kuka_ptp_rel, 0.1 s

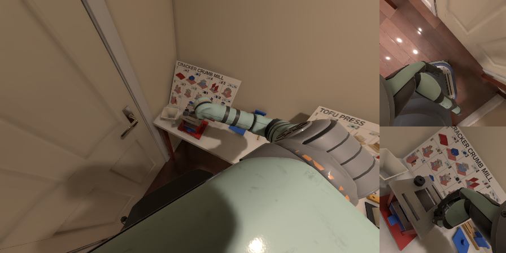R joints 15 45 -34 116 47 -114 119, 404 -295 997, -1 1 -100, 78 -63 -1, 22, tips 12 21 104, 18 56 105, 3 56 105. L joints -7 9 -22 31 93 -17 66, 160 205 618, 53 -68 -51, 27 -43 86, 81, tips 13 10 103, 18 -89 104, 3 -90 105. Torso joints 444. Base. Head -29 57. Camera 52 -34 1563, 47 -26 -84, -48 -88 0

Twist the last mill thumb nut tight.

R: PTP_REL {A1 -0.10, A2 4.90, A3 -1.57, A4 0.54, A5 -1.21, A6 12.19, A7 -11.17}
R: GRIP(26.2)
R: SET_index({index_x 0.1, index_y 0.9, index_z 0.1})
R: SET_middle({middle_x 0.0, middle_y 1.8, middle_z 0.0})
L: PTP_REL {A1 -0.01, A2 0.01, A3 -0.02, A4 0.02, A5 -0.03, A6 0.01, A7 0.05}
